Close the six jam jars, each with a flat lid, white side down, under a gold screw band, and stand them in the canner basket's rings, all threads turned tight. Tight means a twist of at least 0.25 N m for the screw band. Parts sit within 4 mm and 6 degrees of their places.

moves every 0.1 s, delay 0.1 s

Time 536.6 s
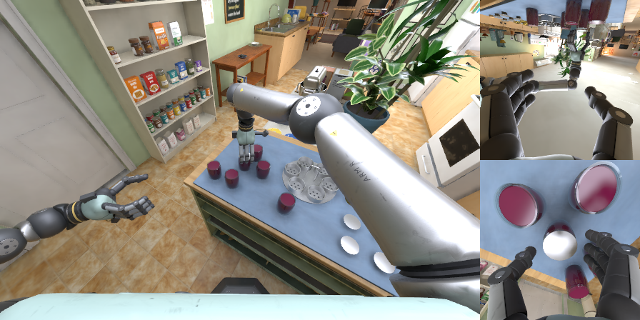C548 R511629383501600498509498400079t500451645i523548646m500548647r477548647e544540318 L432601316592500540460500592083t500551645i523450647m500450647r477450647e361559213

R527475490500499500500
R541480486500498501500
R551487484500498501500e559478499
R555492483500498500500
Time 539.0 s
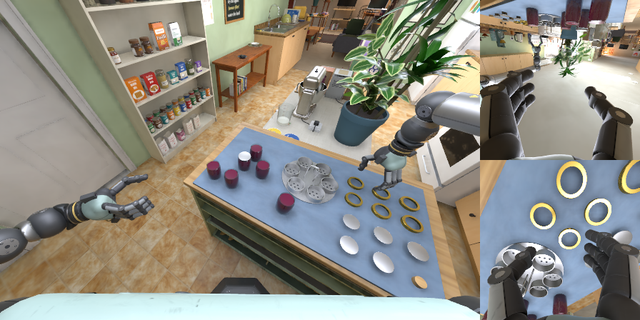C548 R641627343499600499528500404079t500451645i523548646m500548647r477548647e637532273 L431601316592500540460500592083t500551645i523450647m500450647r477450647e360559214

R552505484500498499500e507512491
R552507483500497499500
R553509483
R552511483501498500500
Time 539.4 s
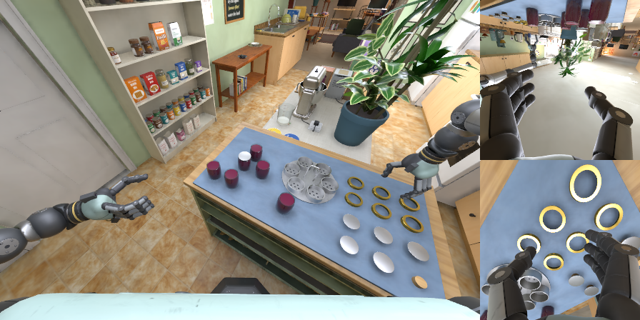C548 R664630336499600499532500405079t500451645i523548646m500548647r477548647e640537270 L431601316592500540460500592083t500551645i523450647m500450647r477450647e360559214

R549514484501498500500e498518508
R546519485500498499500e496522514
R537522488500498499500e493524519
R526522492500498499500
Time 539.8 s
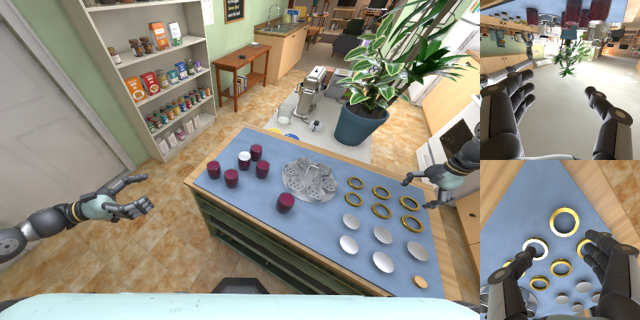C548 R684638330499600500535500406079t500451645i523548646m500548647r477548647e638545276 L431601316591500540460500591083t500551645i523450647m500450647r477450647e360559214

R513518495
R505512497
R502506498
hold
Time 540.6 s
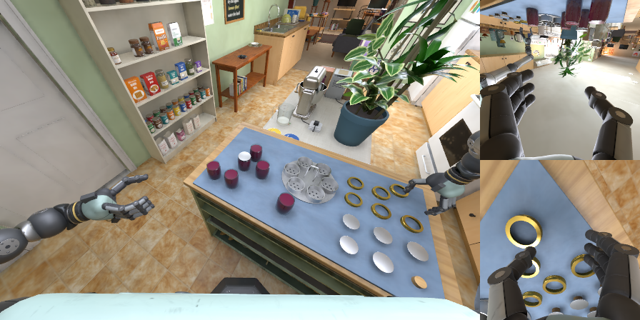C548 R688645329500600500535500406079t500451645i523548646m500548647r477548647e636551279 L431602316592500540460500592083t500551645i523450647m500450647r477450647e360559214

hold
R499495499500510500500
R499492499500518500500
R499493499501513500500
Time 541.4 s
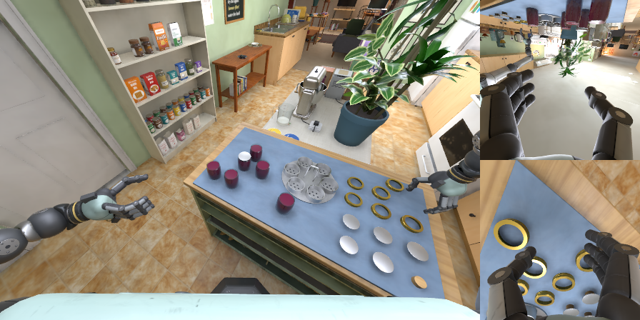C548 R688643329500600500518500402079t500451645i523548646m500548647r477548647e636550279 L431602316592500540460500592083t500551645i523450647m500450647r477450647e360559214

hold
hold
R498499499
R497499500
R497498500
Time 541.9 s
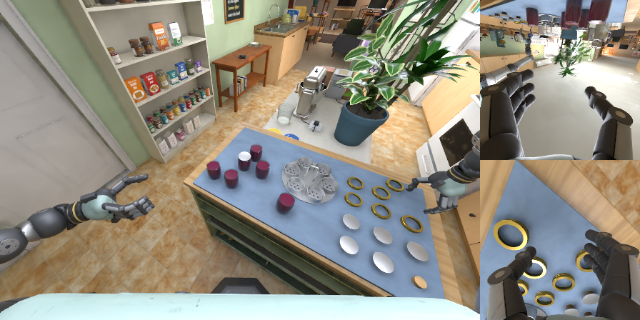C548 R688643329500600500518500402079t500451645i523548646m500548647r477548647e636550279 L431602316592500540460500592083t500551645i523450647m500450647r477450647e360559214

hold
hold
hold
B498497503
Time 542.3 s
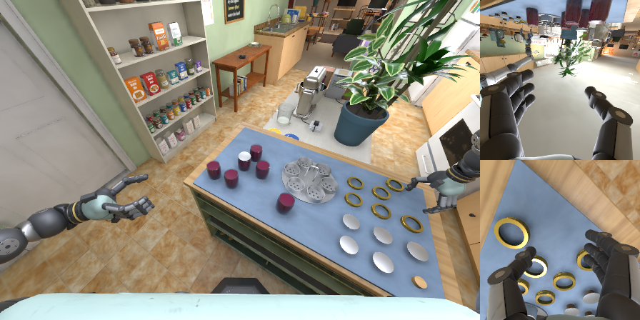C548 R687643329500600500518500402079t500451645i523548646m500548647r477548647e636550278 L431602316592500540460500592083t500551645i523450647m500450647r477450647e360559214

B492487510
B483474520
B476462530
B471455536
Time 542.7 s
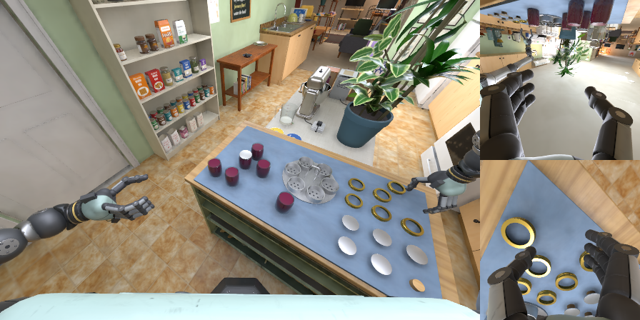C549 R688642328500600500518500402079t500451645i523548646m500548647r477548647e639550276 L432602315592500540460500592083t500551645i523450647m500450647r477450647e362559212

B470453537
B472456534
B478464529
B484475521
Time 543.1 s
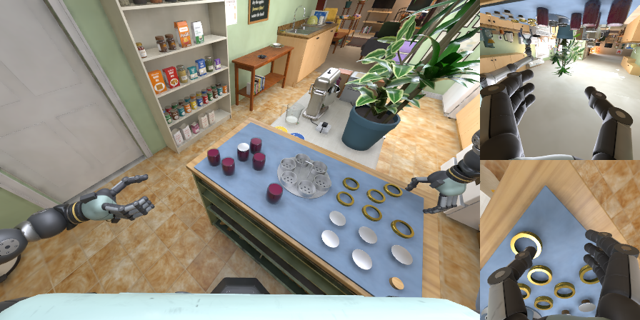C548 R686643330499600500518500402079t500451645i523548646m500548647r477548647e635550280 L431601317591500540460500591083t500551645i523450647m500450647r477450647e359560216

B493489510
hold
hold
hold
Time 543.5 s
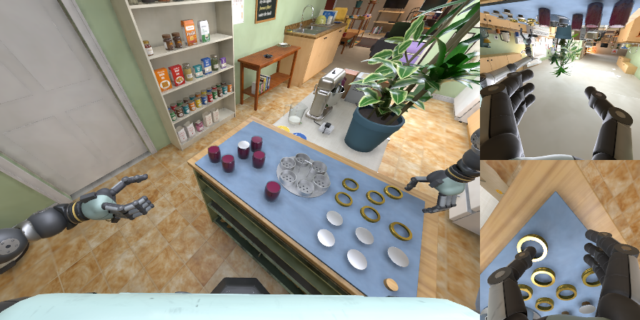C548 R687642330500600500518500402079t500451645i523548646m500548647r477548647e636550279 L431602317591500540460500591083t500551645i523450647m500450647r477450647e360560214

hold
hold
hold
hold
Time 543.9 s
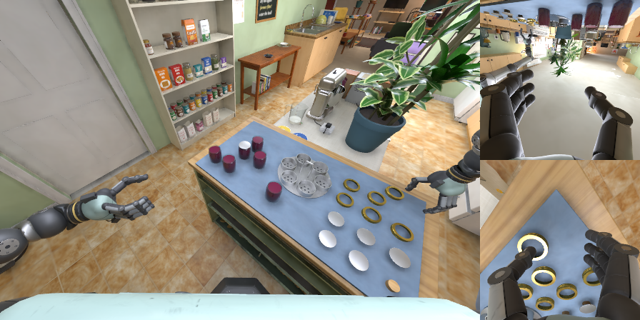C548 R687643329500600500518500402079t500451645i523548646m500548647r477548647e636550279 L431601316592500540460500592083t500551645i523450647m500450647r477450647e360559214

R498499500
hold
hold
R498496501
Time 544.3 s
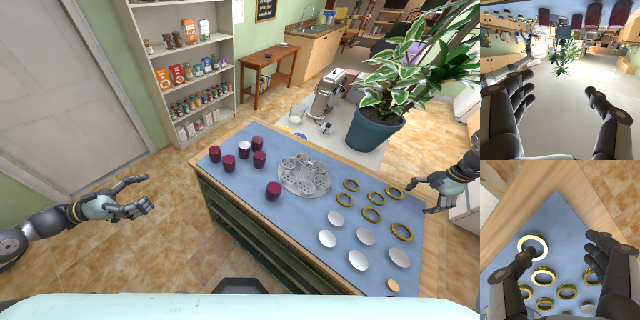C548 R687643329500600500518500402079t500451645i523548646m500548647r477548647e636550278 L431602316592500540460500592083t500551645i523450647m500450647r477450647e360559214

R495493506
R488497517500499500500
R482504527500498500500
R481507527
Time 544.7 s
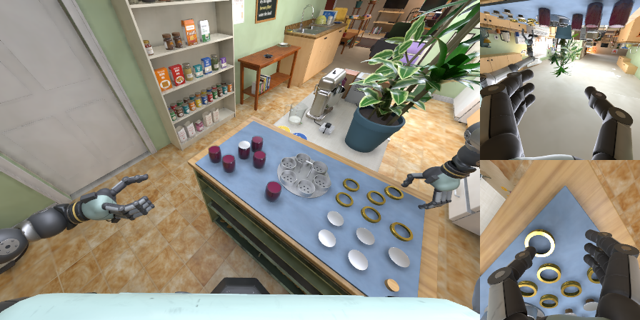C548 R683643337499600500520500402079t500451645i523548646m500548647r477548647e632551286 L431601316591500540460500591083t500551645i523450647m500450647r477450647e360560214

R485505521500499499500
R491503512
R496501505
R498500501
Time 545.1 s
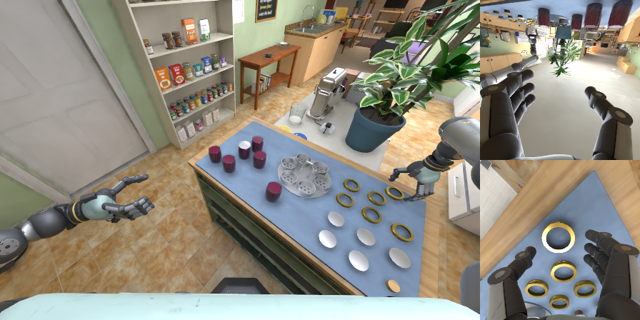C548 R679644343500600500521500402079t500451645i523548646m500548647r477548647e627554291 L431602316592500540460500592083t500551645i523450647m500450647r477450647e360559213

hold
hold
R501504499
R501510500t500503500i500498500m500498500r500498500
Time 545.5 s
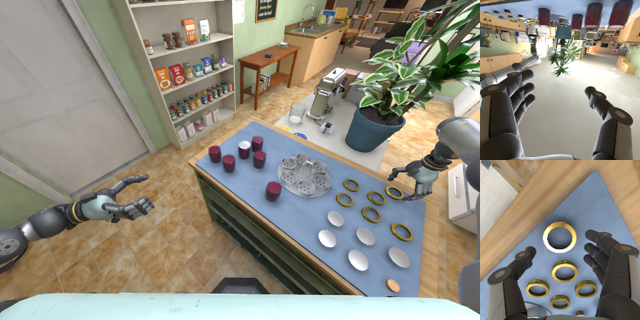C548 R679645343500600500521500402079t500451645i523548646m500548647r477548647e626555292 L431602316592500540460500592083t500551645i523450647m500450647r477450647e360559214

R501516500t500506500i500494500m500495500r500495500
R501519500501500500500t500509500i500491500m500491500r500491500
R500516499t500510500i500489500m500489500r500489500
R499510499t500508500i500489500m500488500r500488500
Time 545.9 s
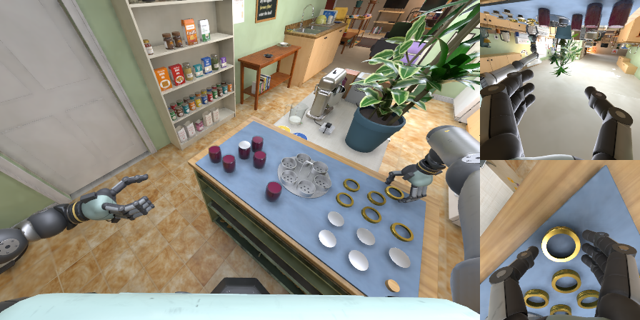C548 R679653344500600500521500402065t500458645i523540646m500540647r477540647e624561293 L431602316592500540460500592083t500551645i523450647m500450647r477450647e360559214

Rt500504500i500495500m500495500r500494500
R500501498t500498500i500495500m500501500r500495500
R500501498t500504499i500498500m500498500r500498500
Rt500515497i500493499m500492499r500493499
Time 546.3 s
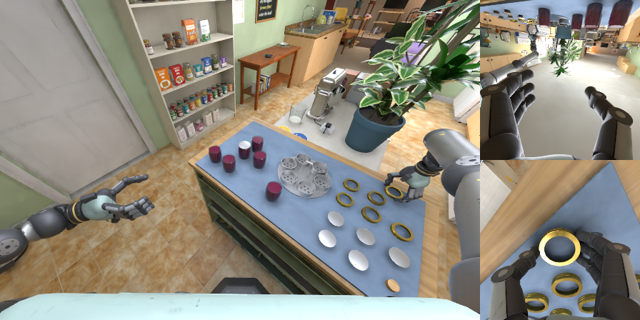C548 R679654344500600500521500402064t500458645i523534647m500540647r477533647e623562294 L431602316592500540460500592083t500551645i523450647m500450647r477450647e361559214

Rt500526494i500489498m500486498r500489498
Rt500528493i500486497m500483497r500486497
R499498499500498500500t500528493i500485497m500481497r500485497
R499493499500489500500
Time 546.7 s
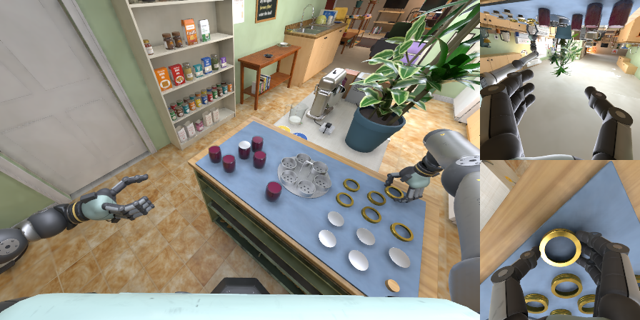C548 R679654344500600500522500402061t500461644i523533646m500539646r477532646e623562294 L431602316592500540460500592083t500551645i523450647m500450647r477450647e360559214

R500486499500478500500i500485497
R500481498500470500500
R499478498500465501500
R499479498500468501500e503485497
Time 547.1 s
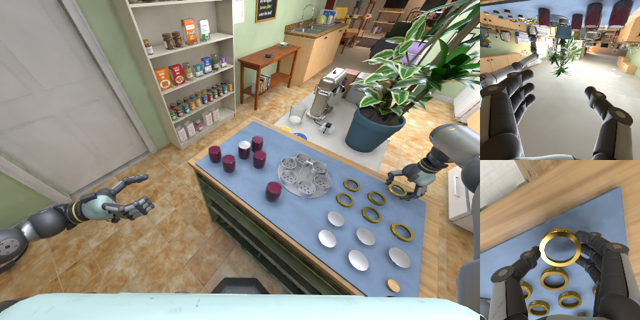C548 R679646344500600500564501423060t500461644i523532646m500539647r477532646e627553291 L431601316592500540460500592083t500551645i523450647m500450647r477450647e360559214

R499483498500474500500e502491499
R499491498500485500500e501496500
R499496499500494500500e499499501
Re498501502
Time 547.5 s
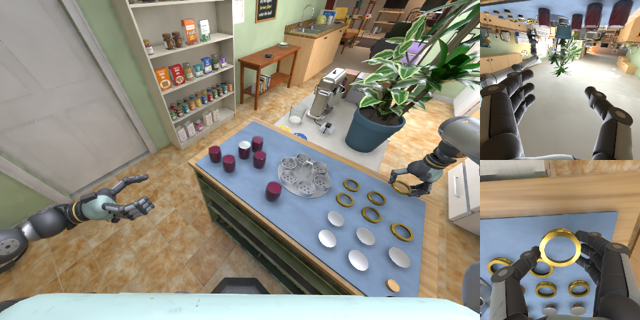C548 R679643344500600501578501437060t500461644i523532646m500539647r477532646e628550290 L431602316592500540460500592083t500551645i523450647m500450647r477450647e360559214

hold
B500501499
B505507494
B513518485
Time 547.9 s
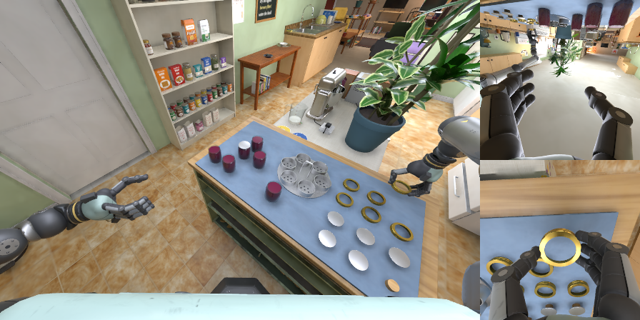C548 R679643344500600501578501437060t500461644i523532646m500539647r477532646e627550291 L431601316591500540460500591083t500551645i523450647m500450647r477450647e360560213

B522530475
B529540468
B533545464
B533544464
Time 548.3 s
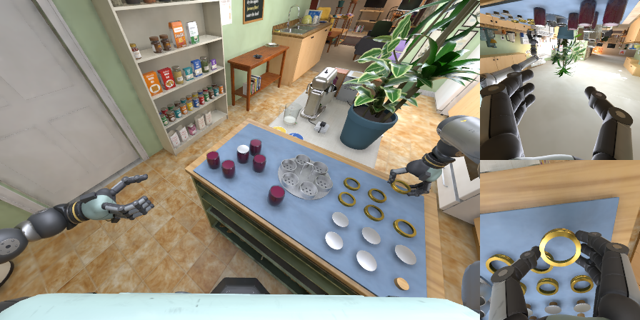C548 R678643344500600500578500437060t500461644i523532646m500539647r477531646e628550291 L431602317591500540460500591083t500551645i523450647m500450647r477450647e360560214

B529539468
B522530475
B514519483
hold
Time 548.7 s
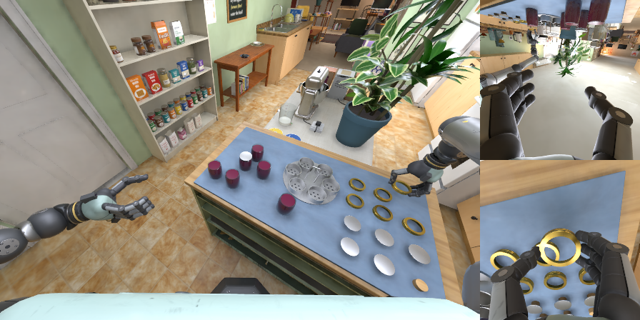C548 R680642343500600500578500437060t500461644i523532646m500539647r477532646e630550288 L432602315592500540460500592083t500551645i523450647m500450647r477450647e362559212

hold
hold
hold
R497499501
